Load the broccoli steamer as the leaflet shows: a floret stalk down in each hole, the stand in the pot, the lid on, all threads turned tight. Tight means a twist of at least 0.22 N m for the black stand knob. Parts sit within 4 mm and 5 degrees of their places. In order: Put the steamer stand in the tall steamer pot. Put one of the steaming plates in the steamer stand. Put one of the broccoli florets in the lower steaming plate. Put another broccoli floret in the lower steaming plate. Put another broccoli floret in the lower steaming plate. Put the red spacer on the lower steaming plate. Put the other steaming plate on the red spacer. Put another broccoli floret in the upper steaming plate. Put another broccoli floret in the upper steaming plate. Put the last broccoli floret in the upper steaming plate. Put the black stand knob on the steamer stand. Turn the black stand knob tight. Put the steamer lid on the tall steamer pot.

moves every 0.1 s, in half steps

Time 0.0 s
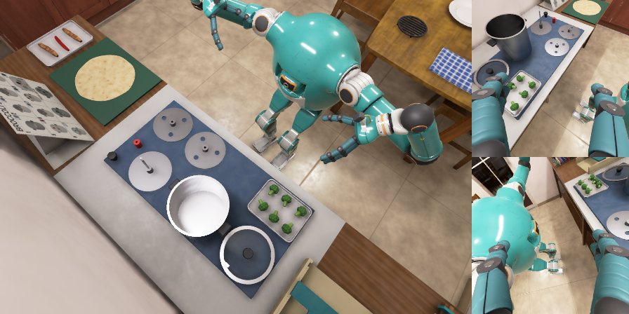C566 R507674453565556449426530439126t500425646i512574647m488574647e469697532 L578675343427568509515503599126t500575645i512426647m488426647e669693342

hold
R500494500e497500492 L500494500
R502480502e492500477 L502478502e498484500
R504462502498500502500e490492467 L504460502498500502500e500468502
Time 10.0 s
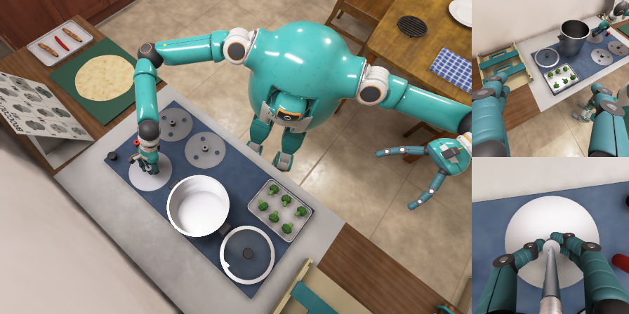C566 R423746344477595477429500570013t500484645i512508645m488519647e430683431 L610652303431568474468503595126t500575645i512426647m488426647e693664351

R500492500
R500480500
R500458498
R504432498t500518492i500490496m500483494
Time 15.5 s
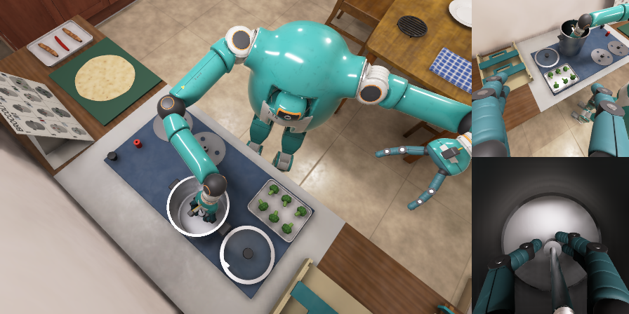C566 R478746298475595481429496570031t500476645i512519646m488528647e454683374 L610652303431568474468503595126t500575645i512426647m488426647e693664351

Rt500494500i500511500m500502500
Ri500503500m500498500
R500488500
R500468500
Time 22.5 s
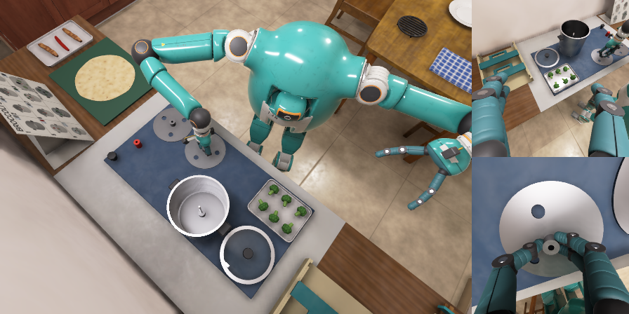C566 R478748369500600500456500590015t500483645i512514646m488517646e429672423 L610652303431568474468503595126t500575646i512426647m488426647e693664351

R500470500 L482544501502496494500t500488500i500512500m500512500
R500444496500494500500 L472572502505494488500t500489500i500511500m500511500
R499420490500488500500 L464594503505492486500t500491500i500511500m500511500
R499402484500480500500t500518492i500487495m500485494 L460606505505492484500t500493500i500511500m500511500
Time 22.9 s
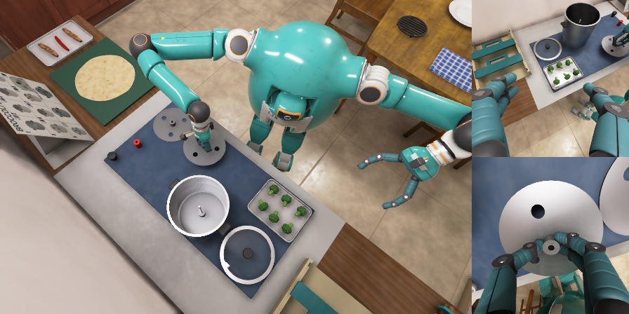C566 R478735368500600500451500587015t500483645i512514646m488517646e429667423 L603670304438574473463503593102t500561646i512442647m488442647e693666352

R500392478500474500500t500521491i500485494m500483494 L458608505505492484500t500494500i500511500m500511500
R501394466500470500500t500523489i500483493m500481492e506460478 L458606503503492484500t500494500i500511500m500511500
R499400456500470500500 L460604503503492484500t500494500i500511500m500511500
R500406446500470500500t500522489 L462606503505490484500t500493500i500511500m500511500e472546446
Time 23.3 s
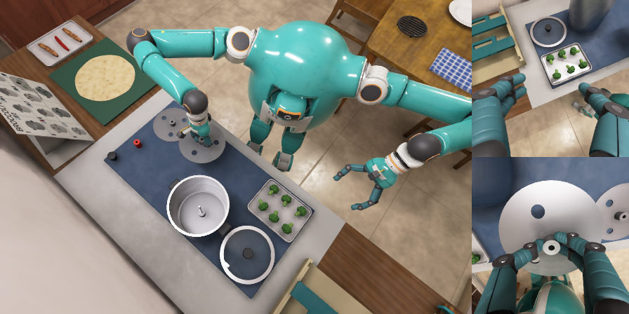C566 R478712360500600499433500574015t500483645i512514646m488517646e430658419 L595693305451582472458505591081t500553646i512455647m488455647e692656352

R501416434500470500500 L460606503505490486500t500492500i500511500m500511500e456614419
R502434418500470500500 L454608501505492486500t500491500i500505500m500505500e447600426
R501450410500470500500 L458604501503492484500t500491500i500505500m500505500e446574442
R499474402500468500500 L460604505505492484500t500491500i500504500m500504500
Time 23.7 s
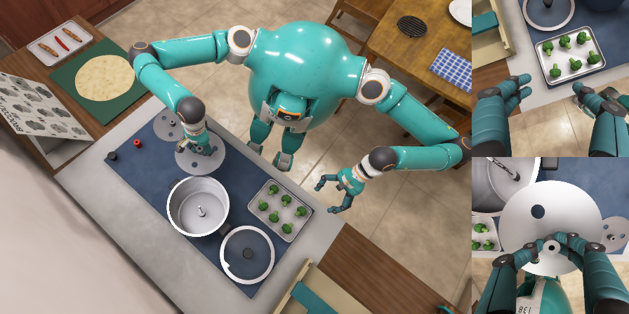C566 R478699342500600500418500557015t500484645i512514646m488517646e434658403 L585717306461588473454506588063t500543646i512463647m488463647e682678336

R500488390500468500500e538494415 L464596501505492488500t500491500
R501490384498468502500e544486419 L474578496503494492500t500496499i500505499m500505499
R501492384498470502500e552492418 L484562495i500502500m500502500
R500496386498470502500 L490546495t500495499i500504499m500504499
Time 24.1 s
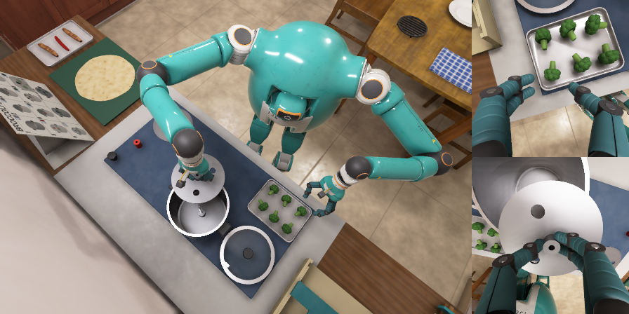C566 R478698317501600500407500536015t500484645i512514646m488517646e444657384 L580732305466590474451507587053t500537645i512467647m488467647e673690331

R498496390498470502500 L494528494t500487498i500508499m500508499
R499510412498474502500 L498516496t500498500i500499500m500499500
R499526438498482500500
R498538468
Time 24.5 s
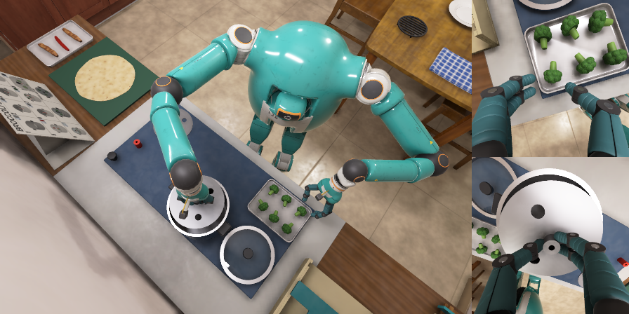C566 R478701300501600500402501520015t500484645i512514646m488517646e456657371 L580735305466590474451507587048t500533645i512468646m488468646e673693332

R499550490
R500544498498500502500
R500530500
R500514500
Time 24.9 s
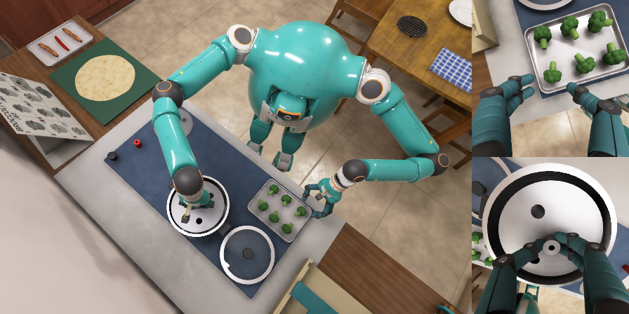C566 R478709299500600499402500519015t500484645i512514646m488517646e456662370 L580735305466590474451507587050t500534645i512467646m488467646e673693332

hold
hold
hold
R502502500
R502506500502500500500
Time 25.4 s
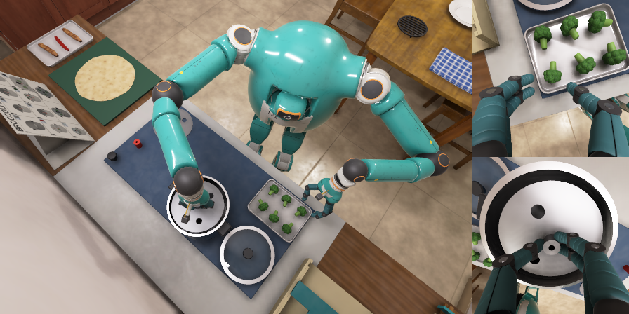C566 R478710299500600499402500520015t500484645i512514646m488517646e456662370 L580735305466590473451507587050t500534645i512467646m488467646e673693332

R504510498502502502500
R504514498502502502500
R504516500m500480491
R502514500
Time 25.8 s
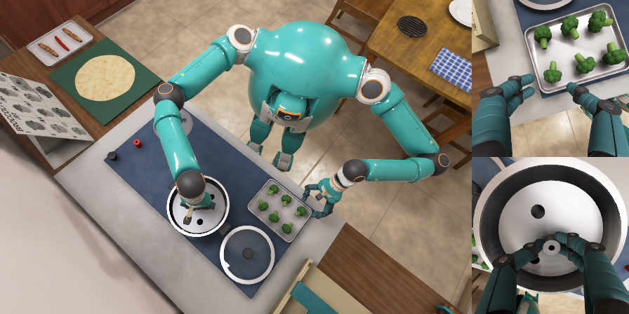C566 R478713299499600501402499520015t500484645i512514646m488517646e456664369 L580735305466590474451507587050t500534645i512467646m488467646e673693332

R500510500
R500506500
hold
R500500500
hold
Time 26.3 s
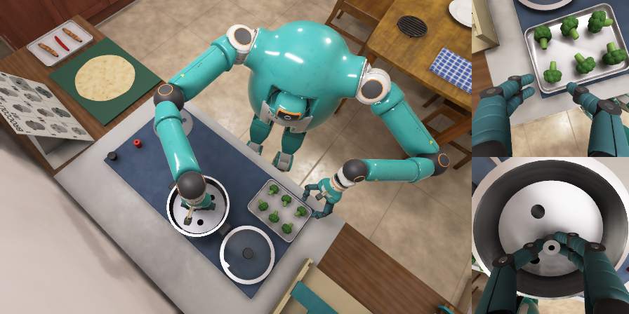C566 R478715299499600500402499520015t500484645i512514646m488517646e456665370 L580735305466590474451507587050t500534645i512467646m488467646e673693332

hold
R500510500 L496506500
R500526500 L492514499
R500546500 L488526497500502500500
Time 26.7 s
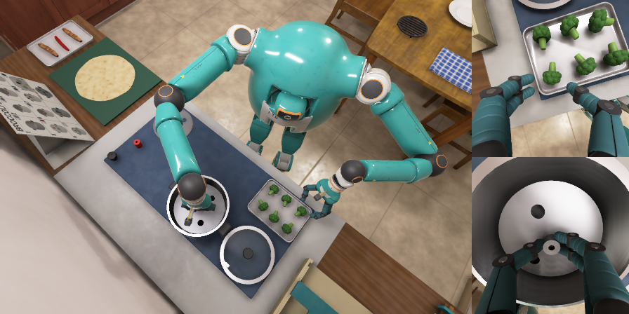C566 R478719299499600501402499520015t500484645i512514646m488517646e456666370 L579737304466590474451507587050t500534645i512467646m488467646e672694332

R500558500 L486532495
R500568500 L486534493
R500566500 L488528493
R500556500 L490520495500502500500
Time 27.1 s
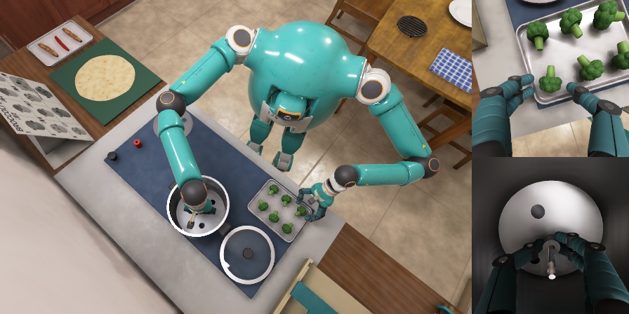C566 R478733299499600501402499520015t500484645i512514646m488517646e456673370 L576744303466590474452507588050t500534645i512467646m488467646e669698331

R500540500 L494514496
R500524500
R500510500
R500504500
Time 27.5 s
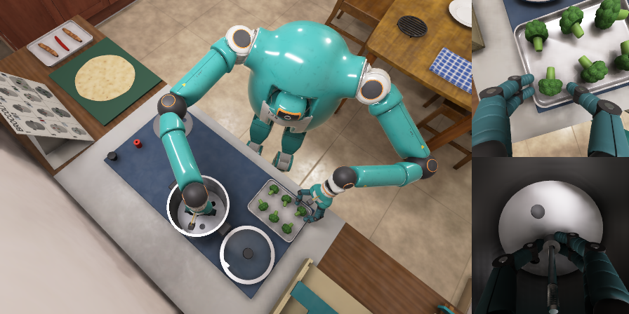C566 R478738299499600500402499520015t500484645i512514646m488517646e457676370 L575745303466590474453507588050t500534645i512467646m488467646e669700331

hold
hold
hold
Rt500516493i500488496m500484494 Lt500496500i500504500m500504500
Rt500506498i500496499m500494498 Lt500489500i500512500m500512500
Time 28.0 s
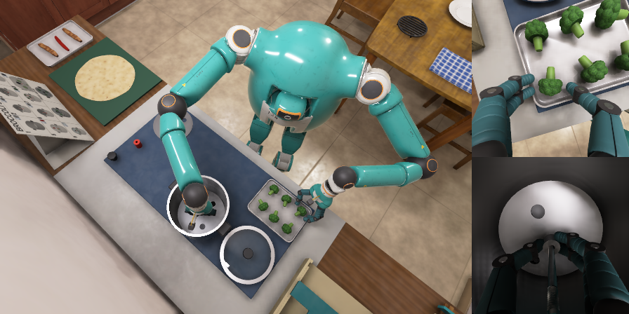C566 R478738299499600500402499520015t500483645i512514646m488517646e457676370 L575745303466590474453507588047t500532645i512469647m488469647e669699331

Rt500499500i500501500m500501500 Lt500489500
Rt500498500i500502500m500502500 Lt500489500i500511500m500511500
Rt500497500i500503500m500503500 Lt500498499i500500499m500501499
Rt500497500i500504500m500504500 Lt500495498i500502498m500502498
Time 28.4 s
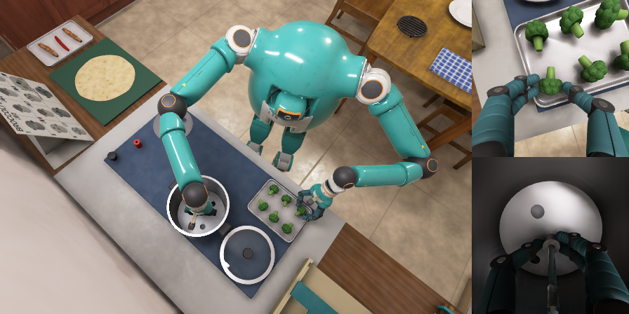C566 R478738299499600500402499520021t500480645i512517647m488520647e457676370 L576745303466590474453507588035t500527646i512475647m488474647e669699331

Rt500490500i500511500m500510500 Lt500493497i500504498m500505498
Rt500492500m500508500
Ri500508500m500505500 Lt500492498i500507499m500508499
hold
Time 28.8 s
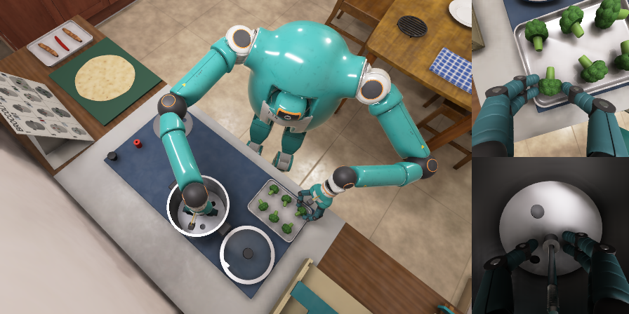C566 R478738299499600500402499520039t500472645i512527647m488528647e457676370 L575745303466590474453507588034t500526645i512475646m488475647e669700331

R500496500t500499500 L500498500
R500478500 L500486500m500507498
R500454500 L500468500498504498500
R500422500 L500448500492520495500
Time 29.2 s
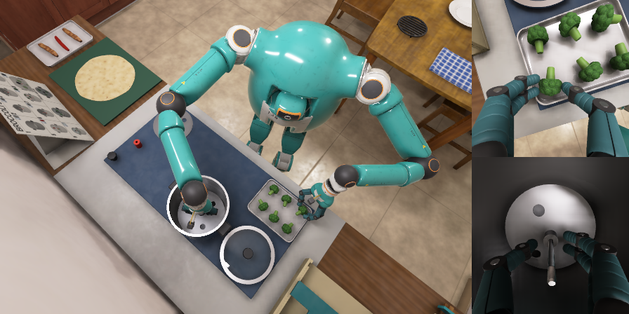C566 R478731299499600500402499520040t500471645i512528647m488528647e456674370 L575741303466590474456509589033t500526645i512476646m488475647e669698331

R502398500t500496500i500504500m500504500 L498438500489540491500
R502392502500502498500t500493500i500507500m500507500 L498438500485562487500
R504402504500502496500m500507500 L496444502481576483500
R506420506497504490500 L484454505479580484500
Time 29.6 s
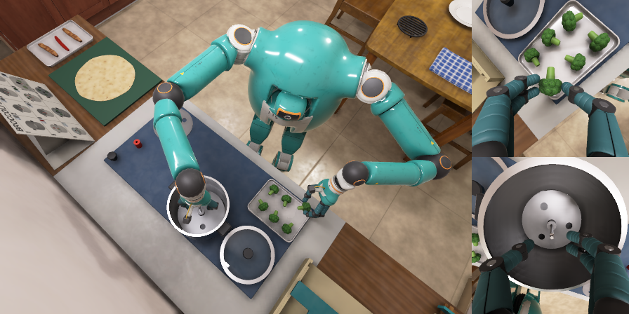C566 R479709299501600500402501521051t500465645i512534647m488534647e456663370 L575728303464591479502523597033t500526645i512476646m488475647e669688327

R507436511493504483500 L469466510479580486500
R509448515493506479500 L455474513477580488500
R513452515493506479500 L449478514475582488500
R522466524493506479500 L447480516475584490500
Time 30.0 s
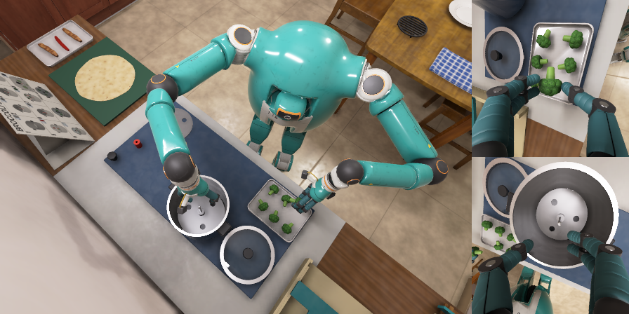C566 R482698302516599494405517525053t500464645i512534647m488535647e452660374 L565722306462591486559535573033t500526645i512476646m488475647e662684321

R528478532493506479500 L449478516477584490500
R533486539494506477500 L449478516475584492500
R535488541494506477500 L447478516472586496500
R537490541494506477500 L447480518474586498500
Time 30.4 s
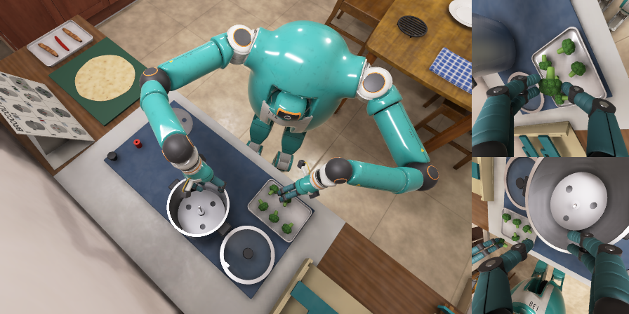C566 R490695311530594488410533528053t500464645i512535647m488535647e445662382 L554718310460591494590541516033t500526645i512476646m488475647e651683316

R537488541494506477500 L447478516474584498500
R537490541494506477500 L447480516472584500500
R537490541494506477500 L447480516472584502500
R537490541494504477500 L447480518472584504500
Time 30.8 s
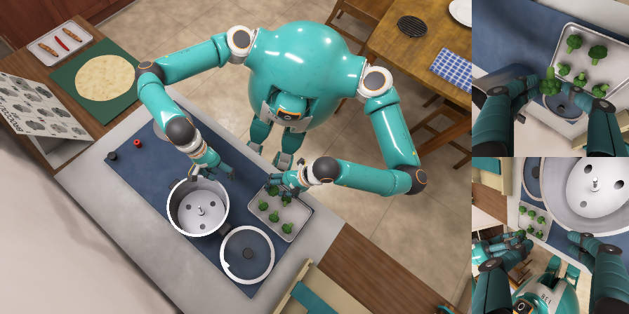C566 R498692319545588481418548530053t500464645i512535647m488535647e439665391 L542714314458591502580538453033t500526645i512476646m488475647e640681312

R537490541494504477500 L447478516471584506500
R536496535495504482500 L449478516471584506500
R532502526497504484500 L449478516469584508500
R525510512 L447480516469582510500
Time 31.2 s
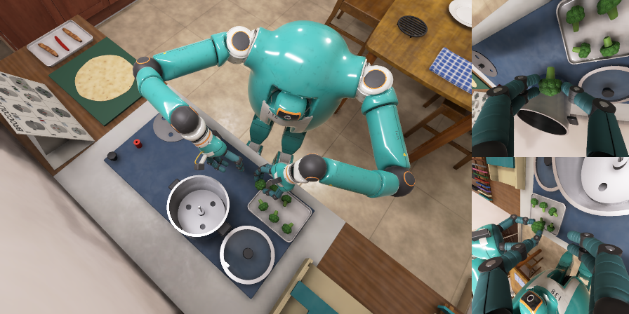C566 R506692326555580477426559531053t500464645i512535647m488535647e436668399 L531709317457590509533525409033t500526645i512476646m488475647e628679310

R520518501 L447480516471582512500e450486494
R514518497500500498500 L449480516471582514500
R508512497 L451480514471578514500
L459482513477562512500
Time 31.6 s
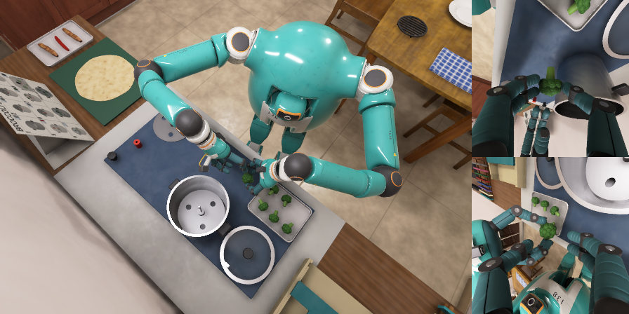C566 R508695326556580477427560531053t500464645i512535647m488535647e436670398 L520705321457589517475506403033t500526645i512476646m488475647e617677309

L471488508483544509500
L486496503492524505500
hold
L502500500500500500500
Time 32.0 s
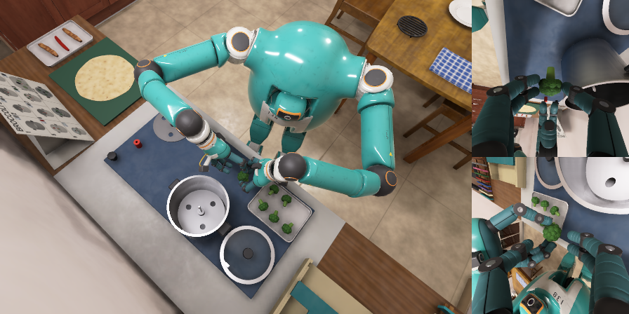C566 R508695326556580477427560531053t500464645i512535647m488535647e436670398 L517704322456588519461500408033t500526645i512476646m488475647e613676310

hold
R500500500
R502508498
R506514494
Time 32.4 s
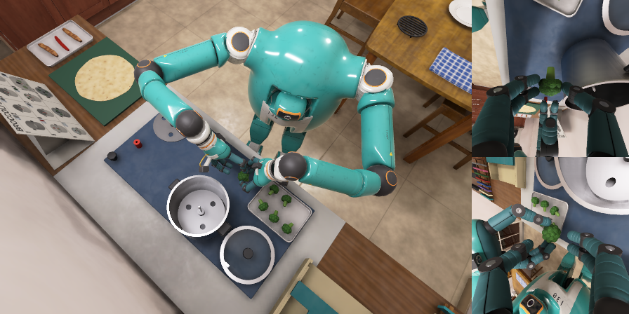C566 R509696325556580477427560531053t500464645i512535647m488535647e436671398 L517704322457588518461500408033t500526645i512476646m488475647e613676310

R513522493498502502500
R517528493
R517528493
R515524491
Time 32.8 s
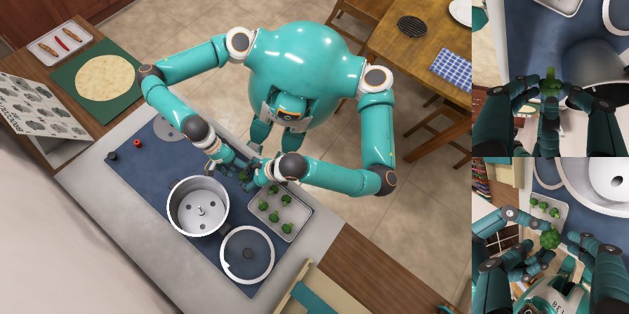C566 R512701324555580476426560531053t500464645i512535647m488535647e437673396 L517704322457588518461500408033t500526645i512476646m488475647e613676310

R513518493
R508512497
R504506498
hold
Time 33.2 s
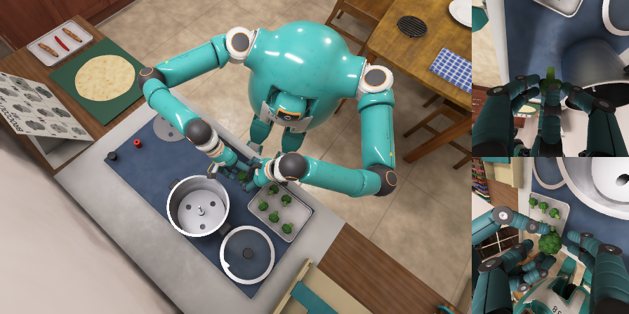C566 R513704323555580476426560531053t500464645i512535647m488535647e438675395 L517704322457588518461500408033t500526645i512476646m488475647e613676310

hold
Rt500504500i500496500m500496500
Rt500512500i500488500m500488500
Rt500512500i500488500m500488500
Rt500512500i500488500m500488500
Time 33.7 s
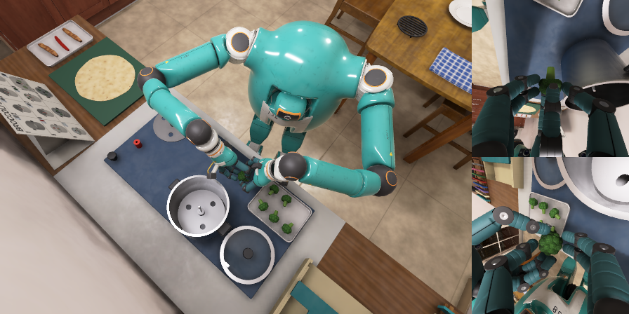C566 R513704323555580475426560531037t500472646i512525647m488527647e438675395 L517704322457588518461500408033t500526645i512476646m488475647e613676310

Rt500501499i500500499m500500499
Rt500504498i500500499m500497498
Rt500508497i500498498m500494498
Rt500507498m500495499
Rt500508498i500496499m500494499 L500500500
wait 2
Rt500506499i500498500 Lt500496499i500502499m500503499
Lt500501500i500500501m500501500
Lt500502500i500498500m500499500
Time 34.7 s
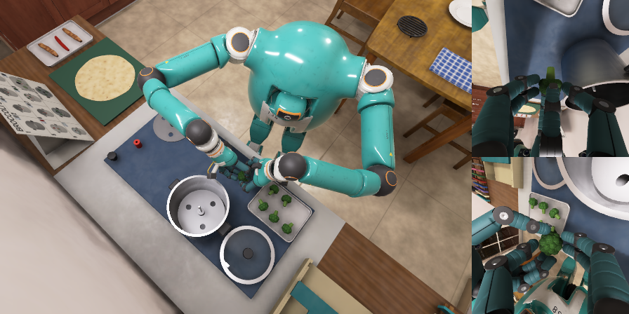C566 R513704323555580476426560531036t500473645i512525646m488527647e438675395 L517704322457588518461500408035t500527645i512475647m488475647e613676310

Lt500502500i500497500m500497500
Lt500503500i500496500m500496500
Lt500506500i500492500m500492500
Lm500494500
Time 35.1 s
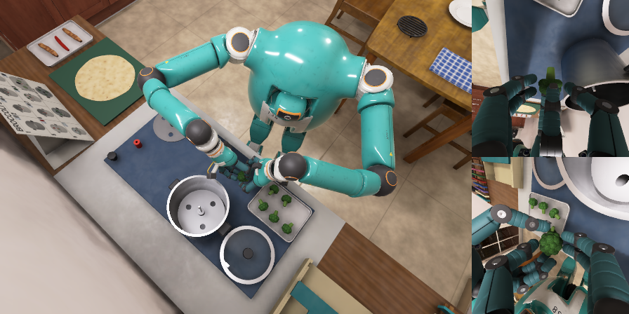C566 R513704323555580475426560531035t500473645i512525646m488527647e438675395 L517704322457588518461500408045t500532645i512470647m488469647e613676310

hold
hold
hold
R496494502 L504490498
R488482503 L512472495
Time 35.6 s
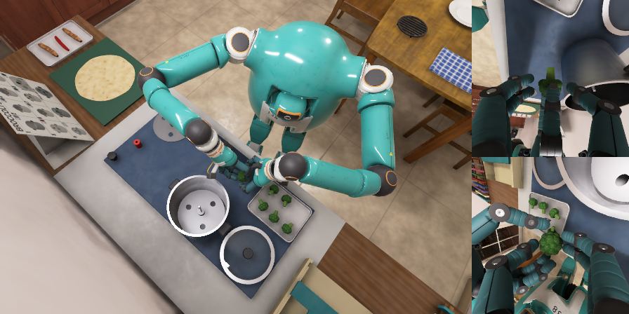C566 R513703323555580476426560531035t500473645i512525646m488527647e437675395 L517703322457588518461500408050t500534645i512467647m488467647e613676310

R470466496508504505500 L523462492502490498500
R453452480519510513500 L533468486509474493500
R439454459530518522500 L533486484515454487500
R430468443536524529500 L529514484521434484500
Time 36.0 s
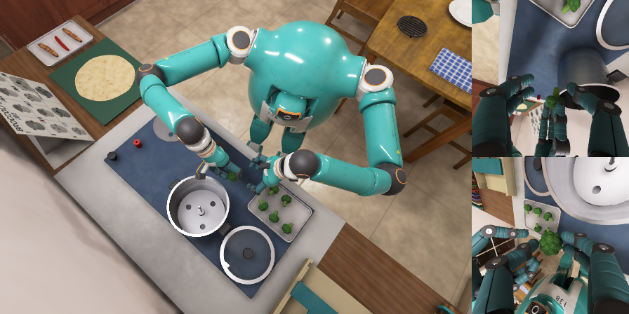C566 R503695319546587482424548544035t500473645i512525646m488527647e440667390 L523697319458589515480507402050t500534645i512467647m488467647e618672309

R428494439540526533500 L525534484525422482500
R432522439539528537500t500507498i500496499m500493498 L525540484526416480500
R449554452533528537500t500508498i500495499 L525540486523414482500e518498499
R472584474528526532500m500492498 L525538486523414486500
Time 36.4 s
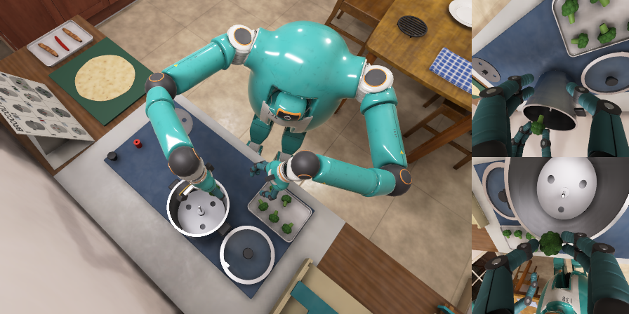C566 R489699307521598502428514567035t500474645i512524646m488527646e452660374 L529705315463593507540523411050t500534645i512467647m488467647e622672309

R489600489518518523500t500509498i500495499 L525538486521414488500
R498600496509508513500 L525540486521414488500
R500586500t500507498i500496499 L525538486519414489500
R500566500t500506499i500497500m500494499 L525538486517412493500
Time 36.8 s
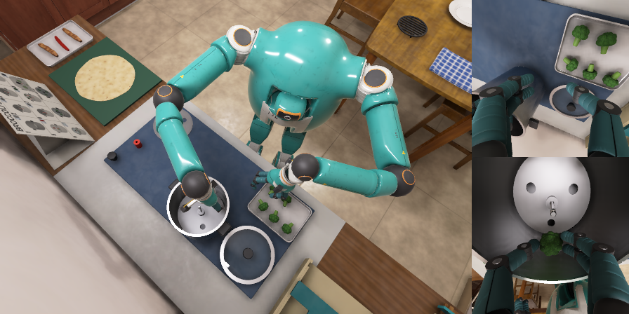C566 R487719306511599510433500574034t500474645i512524646m488527646e455667370 L535713312470595499586527457050t500534645i512467647m488467647e625675309

R500542500 L525540488516410495500
Ri500497499 L525540488514412497500
R500504500t500506498 L523540486512416497500
L521540486512422497500
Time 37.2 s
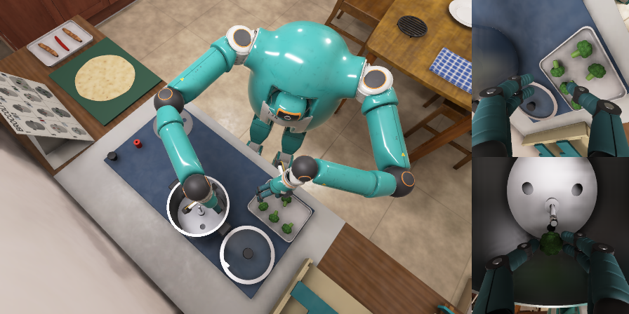C566 R487724306511599510432500574035t500474646i512524646m488527647e455670370 L540722309476597491594526521050t500534645i512467647m488467647e628679310

L513544489508442499500
L505548492504468498500
L498546496502486500500
L496534498
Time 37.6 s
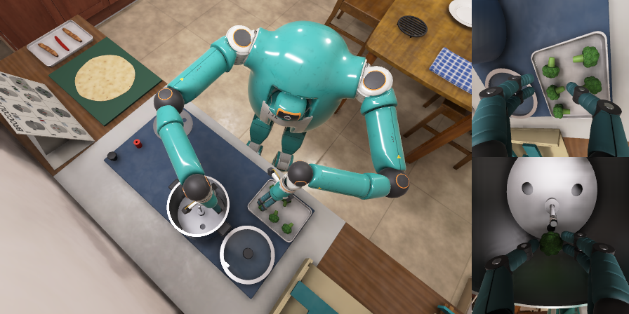C566 R487724306511599510432500574035t500474645i512524646m488527647e455670370 L542732307480597488584523548050t500534645i512467647m488467647e628684311

L498520500
L498508500
hold
L500500500
hold
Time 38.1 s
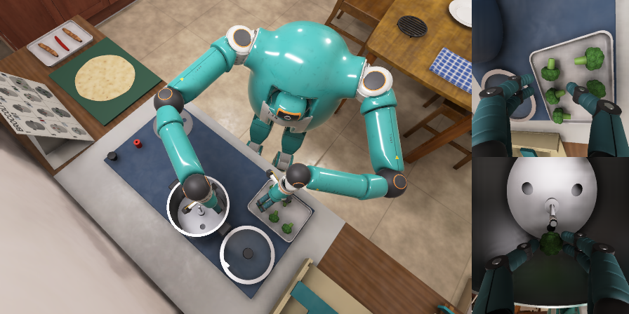C566 R487724306511599510432500574035t500474645i512524646m488527647e455670370 L541734307479597488584524548050t500534645i512467647m488467647e628686311

R500504500 L500504500
R500510498 L496514500500502500500
R498520498 L492526499500506500500
R498530498 L488536499500506500500
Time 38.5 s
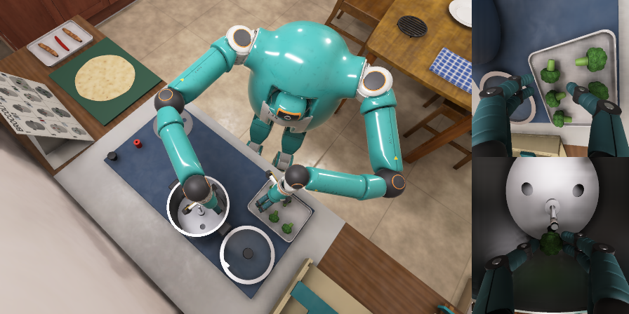C566 R487727306511599510432500574035t500474645i512524646m488527647e455671370 L541737307479597489585524547050t500534645i512467647m488467647e627687312

R498534500 L488540499500504498500
R500530500 L492534499
R502526502 L494522498500502500500
R502528502 L496514498
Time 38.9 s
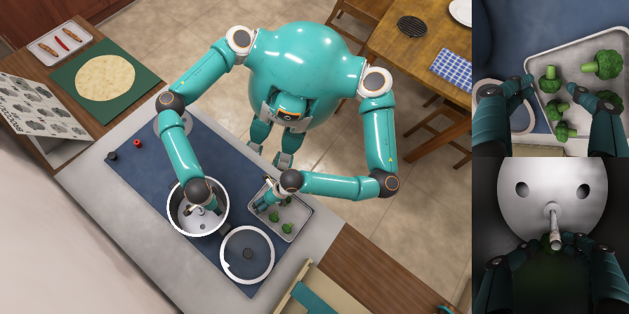C566 R487733306511599510432500574035t500474645i512524646m488527647e455674371 L539744307480597489587523545050t500534645i512467647m488467647e625691312

R502524502 L498508500
R502516502
R502510502
hold
